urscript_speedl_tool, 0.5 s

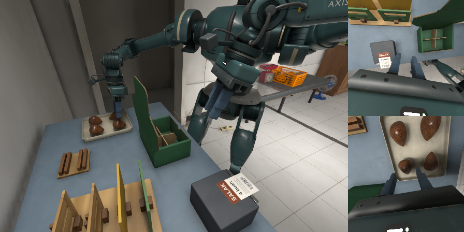R -240 363 620, -5 99 -13, -46 10 88, 52. L 92 196 349, -34 94 -5, -11 1 99, 28. Base. Camera 444, 0 52 85, 100 0 0

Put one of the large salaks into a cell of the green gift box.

speedl(in_tool([0.003, -0.002, 0.094, 0.00, 0.00, 0.00]), a=5) # right
rq_move(134) # right
speedl(in_tool([0.000, 0.000, 0.000, 0.00, 0.00, 0.00]), a=5) # left
rq_move(190) # left
set_base([0.000, 0.000, 0.000])
